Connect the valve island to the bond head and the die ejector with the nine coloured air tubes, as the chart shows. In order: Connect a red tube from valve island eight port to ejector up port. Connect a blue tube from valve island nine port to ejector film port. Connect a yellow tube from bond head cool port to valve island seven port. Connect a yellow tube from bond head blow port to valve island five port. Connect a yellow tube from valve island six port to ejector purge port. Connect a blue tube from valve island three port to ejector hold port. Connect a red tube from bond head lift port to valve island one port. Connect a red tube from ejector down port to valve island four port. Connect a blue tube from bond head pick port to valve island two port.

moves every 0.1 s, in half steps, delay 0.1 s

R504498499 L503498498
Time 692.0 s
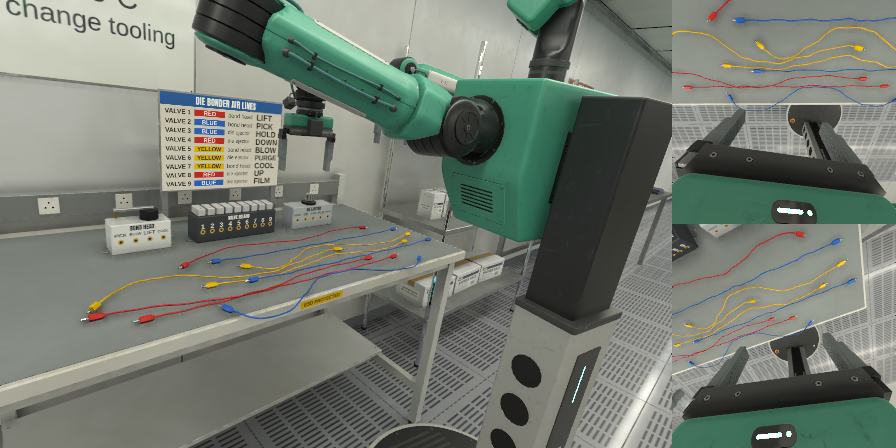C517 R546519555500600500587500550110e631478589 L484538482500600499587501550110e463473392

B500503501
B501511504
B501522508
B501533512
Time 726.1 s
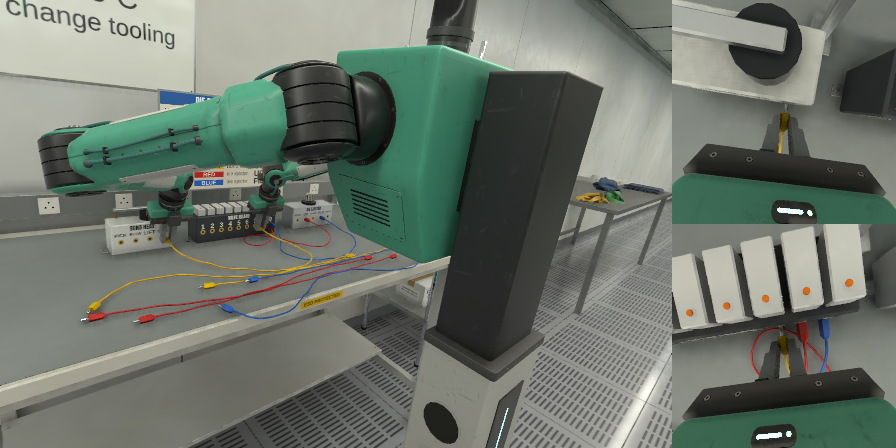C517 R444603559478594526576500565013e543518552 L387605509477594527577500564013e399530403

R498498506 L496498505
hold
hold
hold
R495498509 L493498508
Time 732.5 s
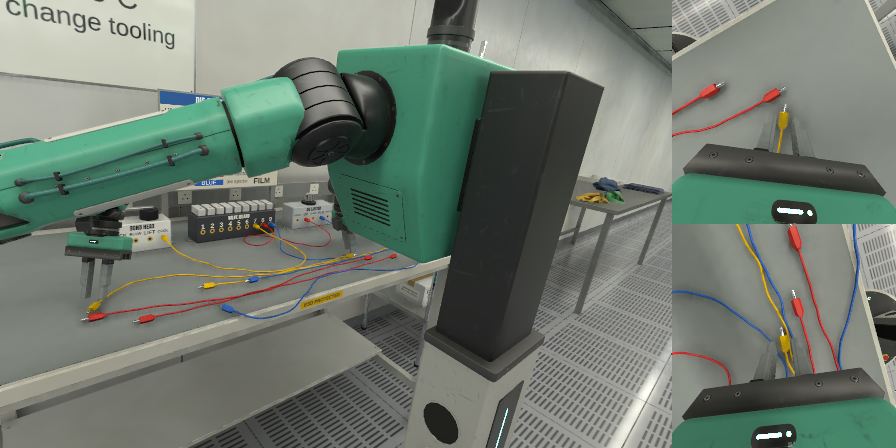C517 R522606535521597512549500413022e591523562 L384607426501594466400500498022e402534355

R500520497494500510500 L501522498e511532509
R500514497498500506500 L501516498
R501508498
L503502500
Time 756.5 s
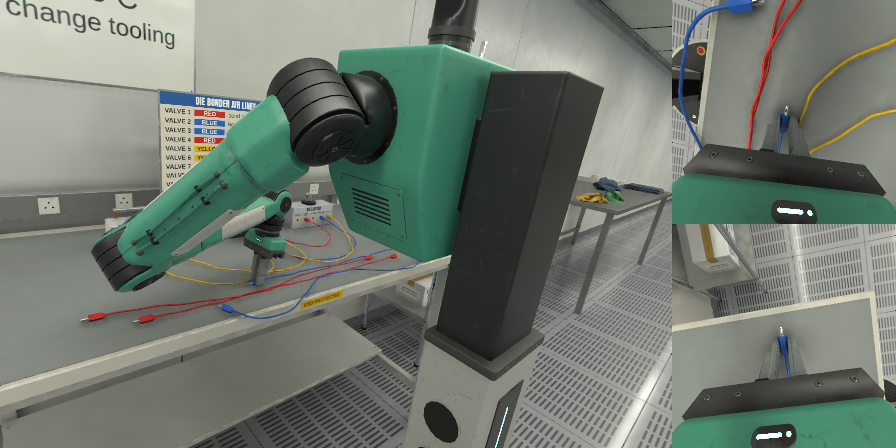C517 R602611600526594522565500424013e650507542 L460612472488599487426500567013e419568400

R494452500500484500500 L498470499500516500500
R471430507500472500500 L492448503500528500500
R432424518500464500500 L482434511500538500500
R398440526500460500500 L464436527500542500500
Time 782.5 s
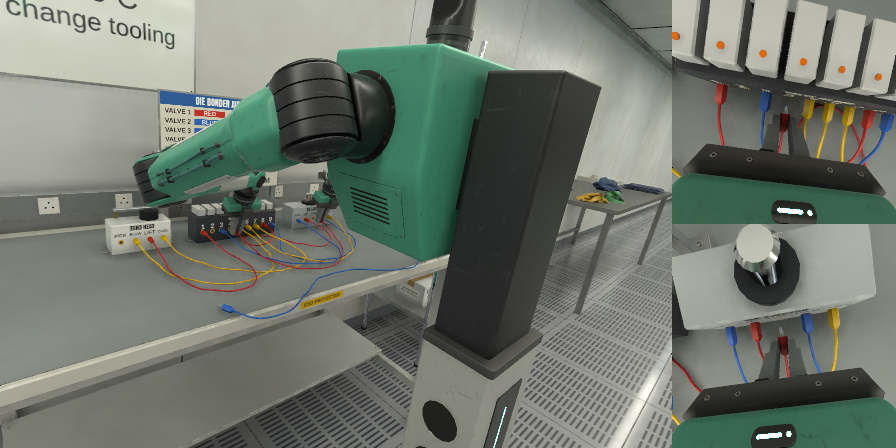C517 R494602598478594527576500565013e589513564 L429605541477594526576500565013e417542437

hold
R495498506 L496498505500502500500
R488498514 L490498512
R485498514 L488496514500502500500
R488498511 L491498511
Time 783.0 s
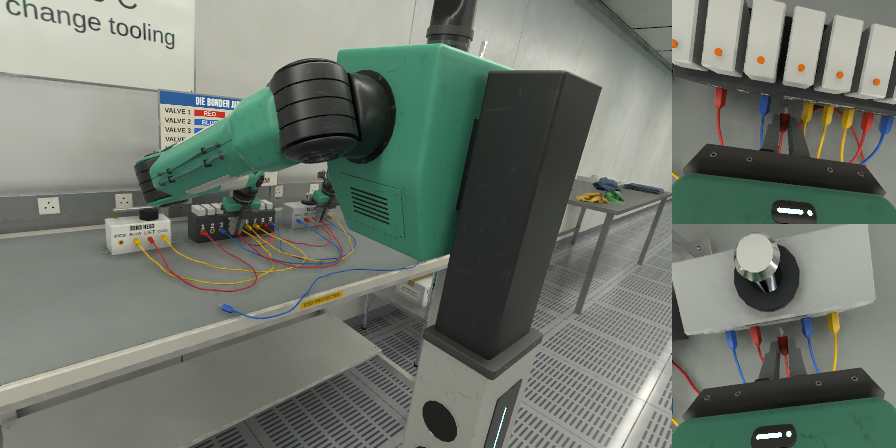C517 R492603600478594526576500565013e587514564 L427605543478594526576500565013e418541438

R493496505 L493498505
R497496500
hold
hold
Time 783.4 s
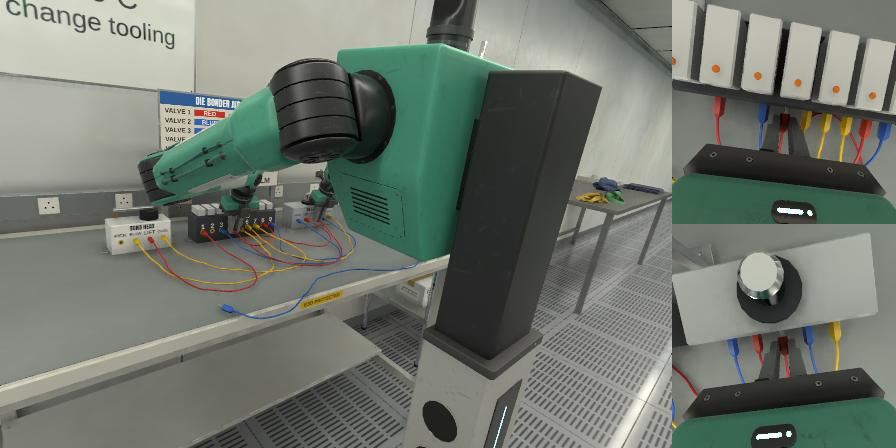C517 R491603601478594526576500565013e586514564 L426605544478594526577500564013e419541439

R492498506 L492498506
R485498514 L485498514
R483496517 L484498515
R484498518 L484498515
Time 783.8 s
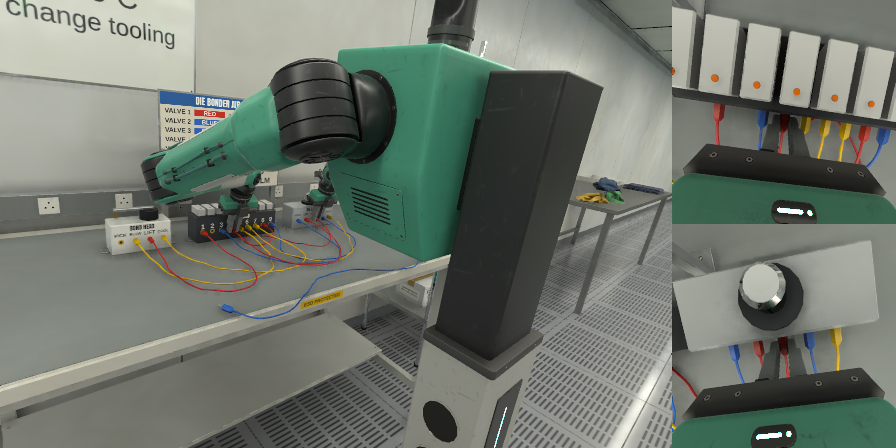C517 R490603603478594526576500565013e584514564 L425605546478594526577500564013e420541440

L487498512
R488498514
hold
hold
R497498503 L496498502
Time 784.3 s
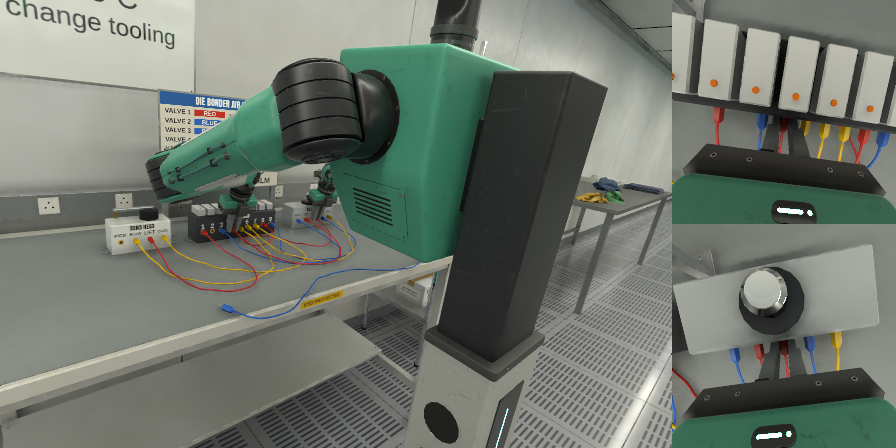C517 R490603603479594525576500565013e582515563 L425605546479594525577500564013e421541442

R504498495 L502498494
R504498493 L505498491
R504496493
hold
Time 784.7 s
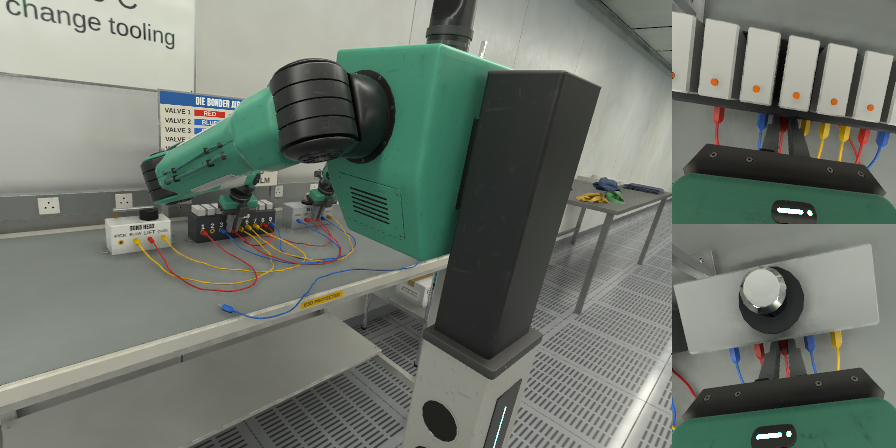C517 R490603603478594526576500565013e584514564 L425605546478594527577500564013e419541440

hold
R502496494500500500510 L502498494498500499510
R502496494500500500509 L502498494498500499509
hold
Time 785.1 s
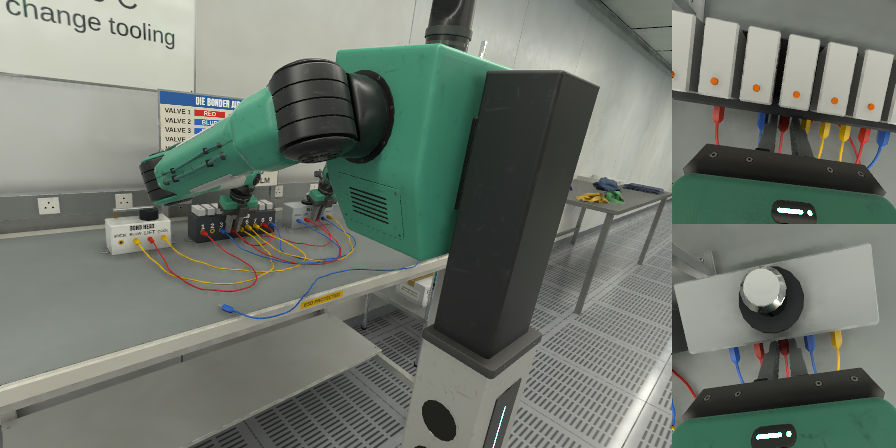C517 R490603603477594526576500565023e584514564 L425605546478594526577500564023e419541440

hold
R505486494500502500500 L505486491500498500500
R512466486500508500500 L513464482500496500500e487484494
R533452470500516500500 L519450456500494500500e473482477
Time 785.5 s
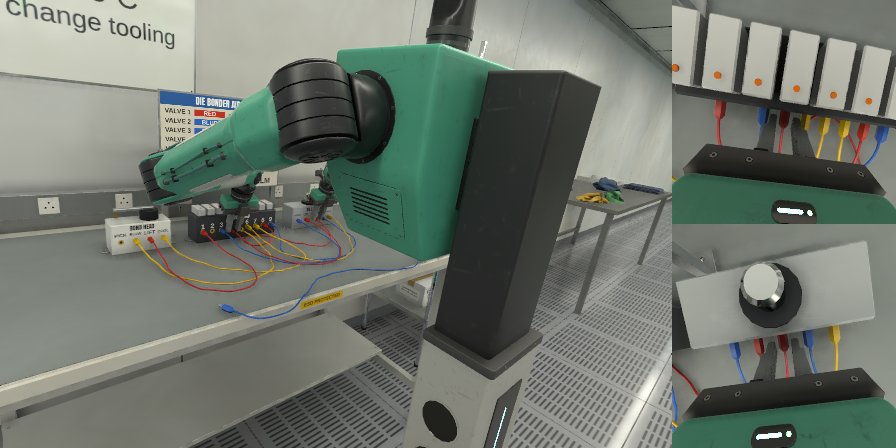C517 R491601602478594527577500564022e585514564 L426603544478594526576500565022e419541439

R564452452500524500500 L525454419500490500500e460492448
R588466441500528500500 L531470390500488500500e458504430
R597480436500530500500 L533484378500488500500e460510421
R603494435500530500500 L530496376498488499500e467514419
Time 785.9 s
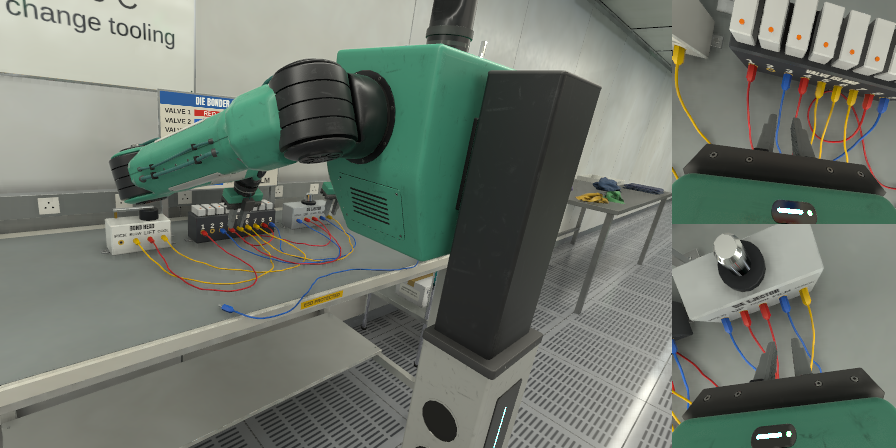C517 R506592592482594530587500549022e599508564 L432595527476594525571500570022e411539429

R604500437500530500500 L526504375498488499500e471514417
R604504437498530499500 L526506375498488499500
R606504435498530499500 L527506373498488499500
R606504435498532499500 L527504373500488500500
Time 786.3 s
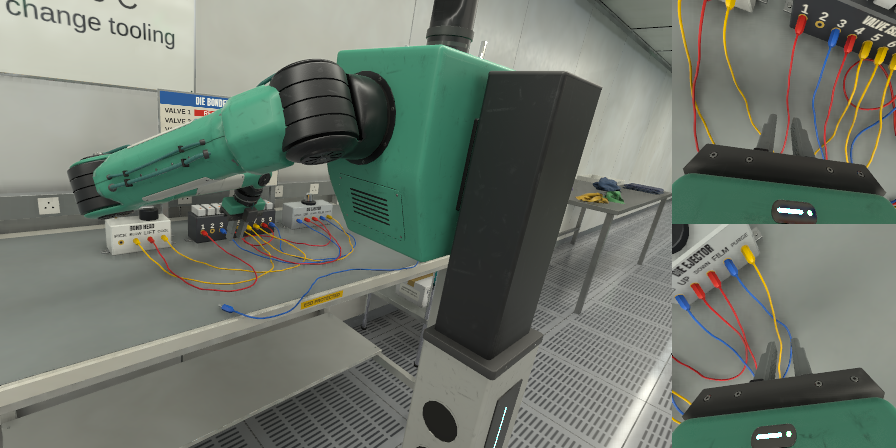C517 R528593578490594533596501528022e618507560 L437595500474594523565500576022e404542411

R606504435498532499500e571496469 L527506373499488502500e488506419
R603502435500530500500 L529506374497488500500e490502420
R603504435500530500500 L529506374498488499500e494502418
R604506437500530497500 L527508373498486499500e498502414
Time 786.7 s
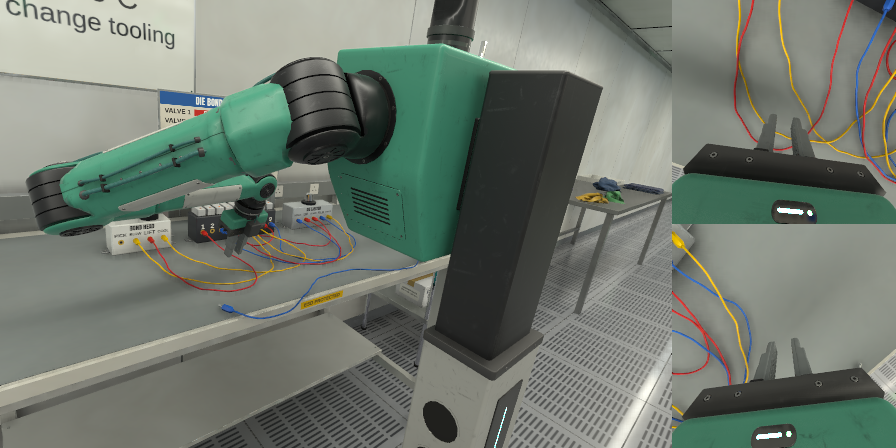C517 R551594565497594535600501505022e635507552 L443595474472594520558500582022e401543392

R604506437500530497500 L527508373498486499500e502498412
R597510439498530499500 L526512380500488500500e505498415
R592516442500530500500 L524518389500488500500e508498420
R573522455500530500500 L519524411498488499500
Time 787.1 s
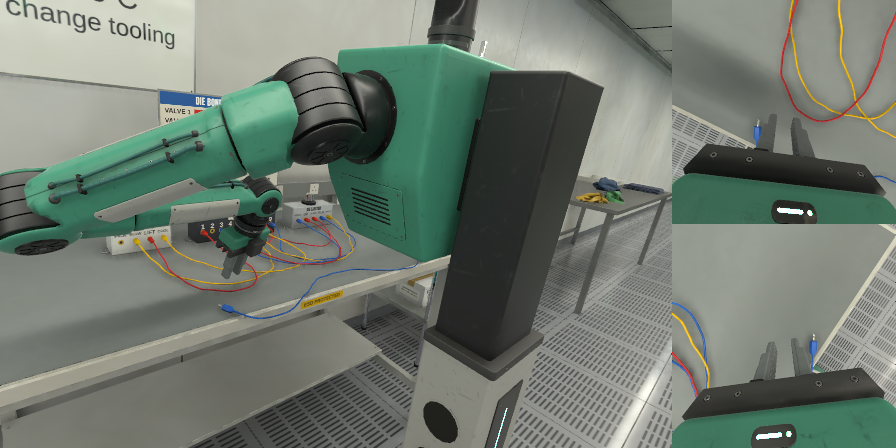C517 R572596551506594534598500482022e651506541 L449598448470594518550499587022e401543373

R547530469498528499500 L512530439498488499500
R524526484498522499500 L506528468499492502500
L502514489
R501502498
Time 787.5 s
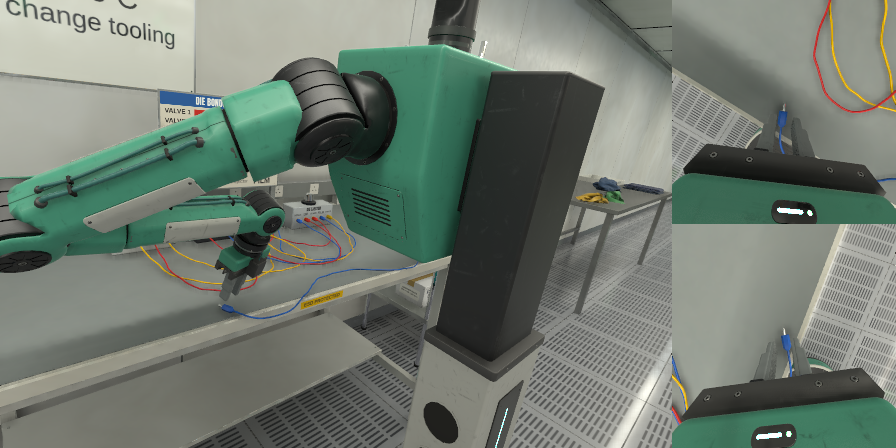C517 R581602546512594532594500465022e656506536 L451603437469594515544500590022e404544362

hold
hold
hold
hold
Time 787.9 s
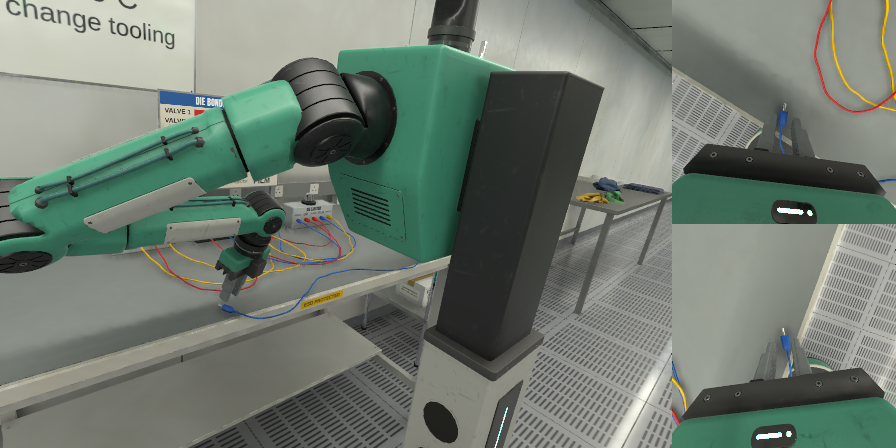C517 R581602546512594532594500465022e656506537 L451603437469594515544500590022e404544362

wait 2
R501514496500498500500 L501514498500498500500
R502532494500496500500 L501530496500496500500
R502536494500496500500 L501532496500496500500
R501528496500496500500 L500526497
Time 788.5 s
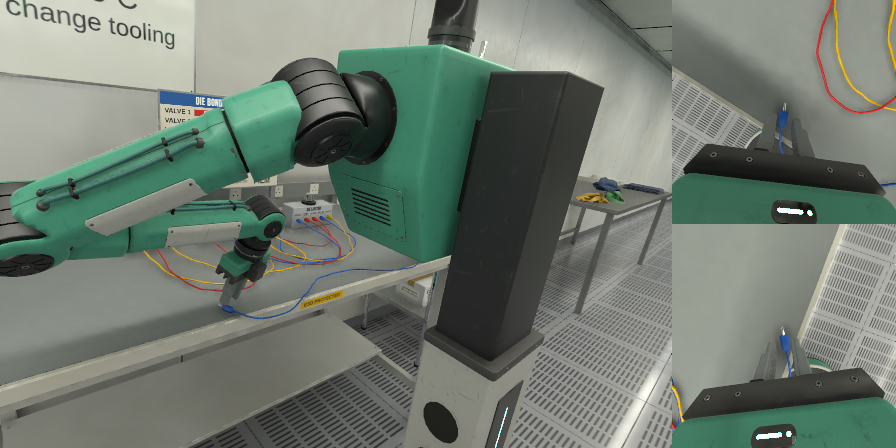C517 R582605546512594532594500466022e655507538 L451606437469594514542500591022e404546362

R501520498 L501520498501498498500
R501516498 L500514497
L500508497
hold
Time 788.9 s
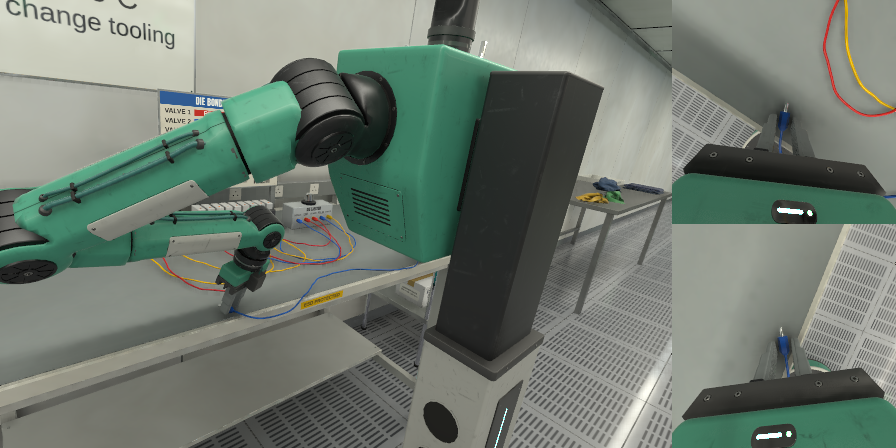C517 R582611546511594532595500468022e652509540 L451611436469594514541500591022e405547361

R500498497
hold
R501498498502500501478 L501498498500500500478
R501498498
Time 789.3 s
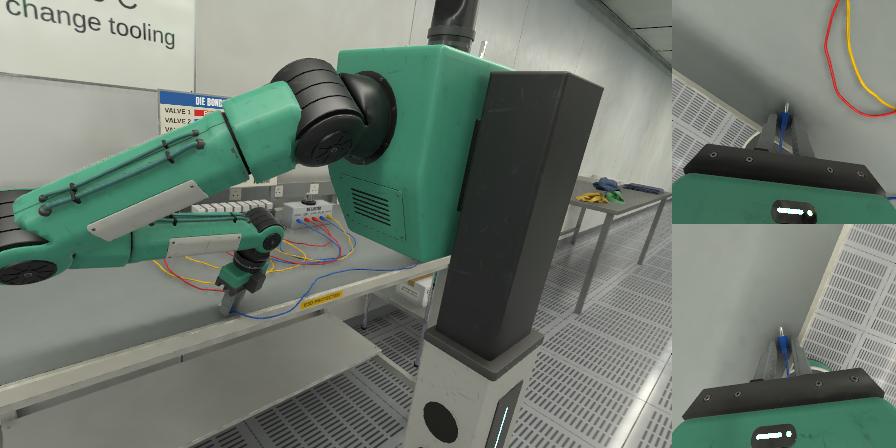C517 R582611546511594532595500468014e652509540 L451611437469594514541500591014e405548362

R501498496500500500500
hold
R498494499 L500496497
R496468502500494500500 L498482499500502500500
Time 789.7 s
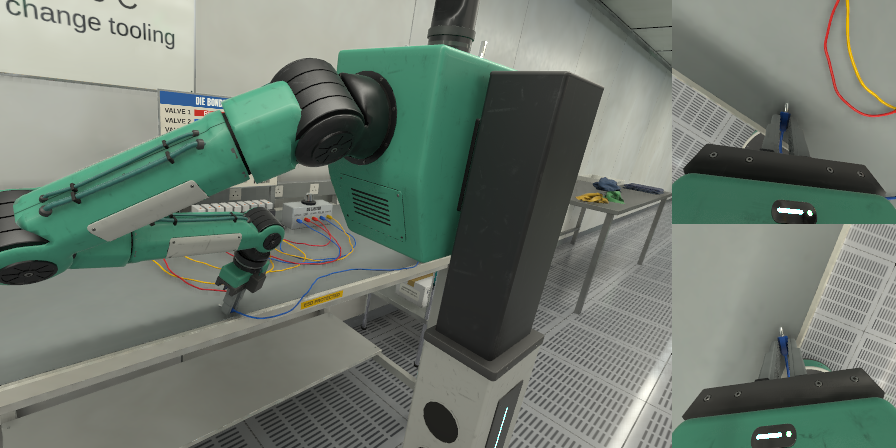C517 R582611545511594532595500468013e652509540 L451611437469594514541500591013e405548362

R485440505500488500500 L497464500500504500500e489480504
R449428517500484500500 L486446504500506500500e483466501
R410434531500480500500 L471440509500508500500e482458493
R384456543500480500500 L448446518500508500500e482450484
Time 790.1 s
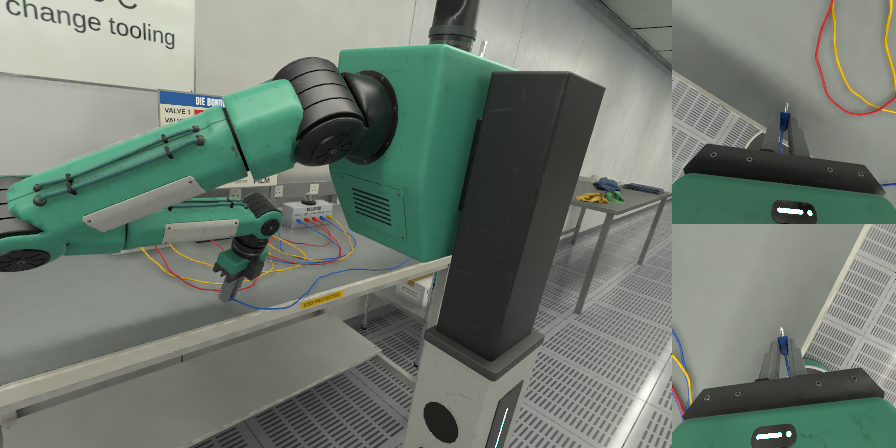C517 R571597549507594533598500479013e650507541 L448601438470594515545500589013e403541361

R374478545501480498500e395508573 L428460525500508500500e484446479
R370492541502480501500e382506570 L420474529500510500500e488450474
R368496534502478501500 L418484528502510501500e492458475
R367498526502478501500 L417492526502508501500
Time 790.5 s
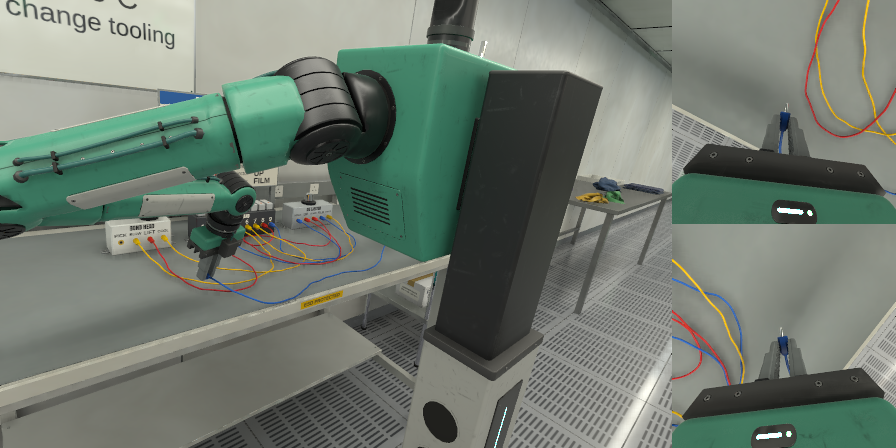C517 R547595558503594534600500492013e633508553 L434595443471594517550500586013e400533357

R366498522502480501500 L416496528502508501500
R365498513500480500500 L416498531500508500500
R364498505499480502500 L416498533502508501500
R364498496500480503500 L417498532502510501500
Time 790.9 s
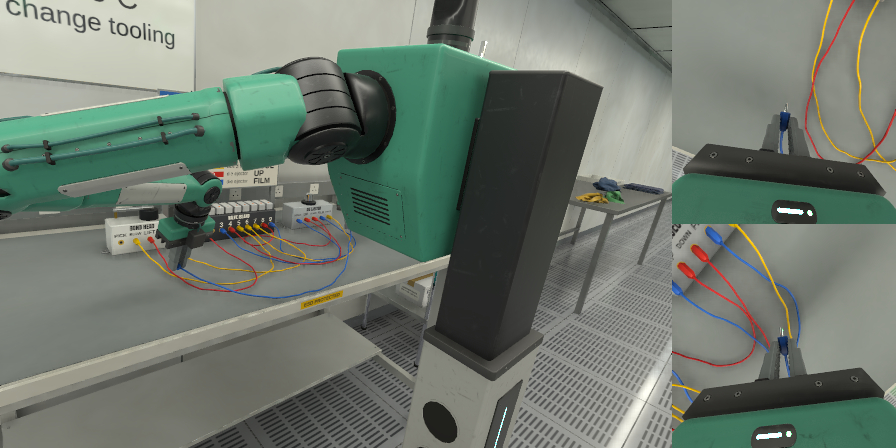C517 R517595562498594534600499508013e606511562 L416595450471594519556500583013e399527354

R366498488502478501500e371506506 L419498533502510501500
R366498478502478501500e375504498 L420498535502508501500
R367498471502480501500 L421498537500508500500
R370498465499480502500 L421498540500508500500e490494531
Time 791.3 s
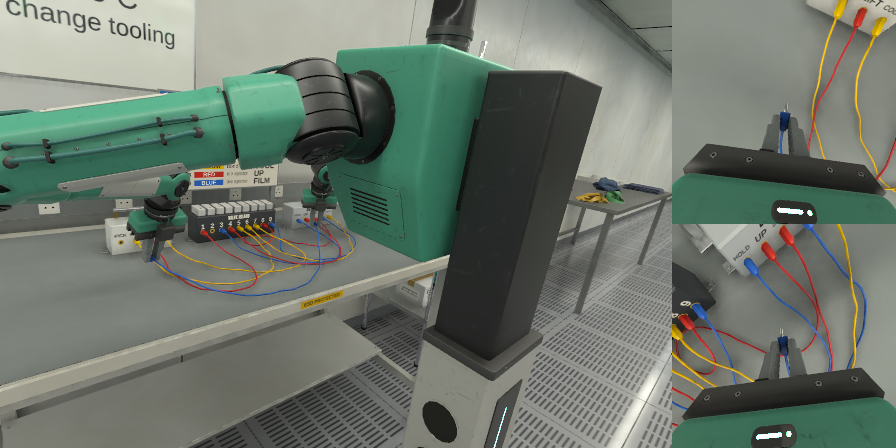C517 R484595558492594533597500525013e573513563 L395596459473594521562500579013e398525357

R372498459499478502500 L424498543502510501500
R376498451502478501500 L427498545502510501500
R377498444502480501500 L432498552502508501500
R379496438499480502500 L438498560502508501500
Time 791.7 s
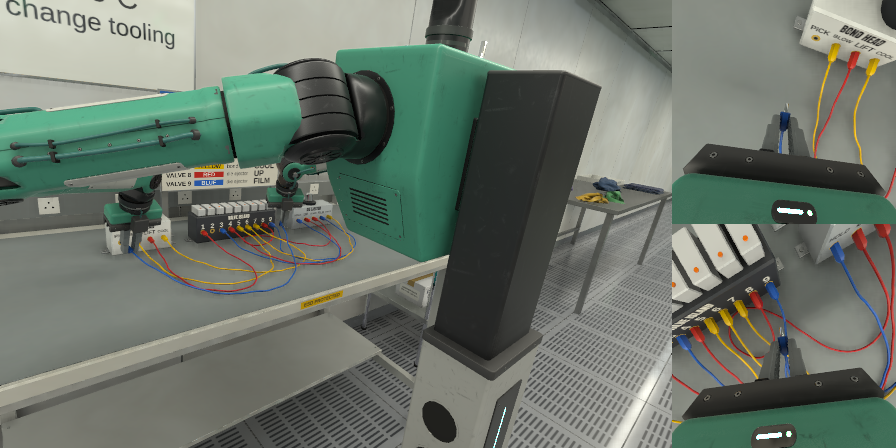C517 R456595548487594531592499540013e548515556 L379596469475594523567500574013e396525365

R382498435499480502500 L447500568502508501500
R383500437502480501500 L464506569500508500500
R385504438502478501500 L481514562499508502500e498512570
R398512450500478503500 L488522545500510503500
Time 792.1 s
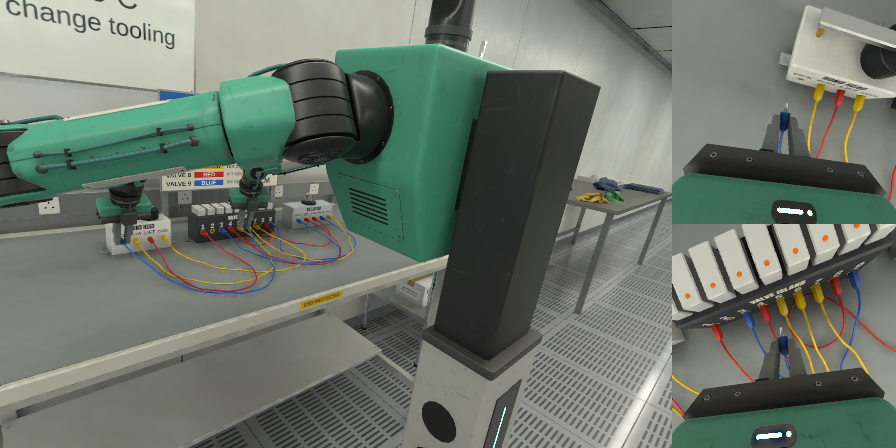C517 R429595535483594529584499554013e525518542 L370599484476594524572500570013e395528379

R419522465500480503500 L489524528502510501500
R449528488502484501500 L494526516502506501500
R476532506502488501500 L495520512
R497522513499492502500 L499510504499502502500
